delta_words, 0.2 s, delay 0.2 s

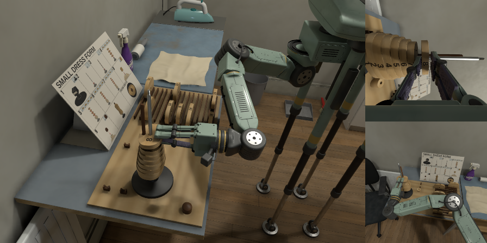R -34 537 557, -100 1 10, -1 -100 0, 21. Base. Camera 756, 3 65 76, 100 -4 0

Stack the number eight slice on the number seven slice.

R right 8 tipaway 0 close 1
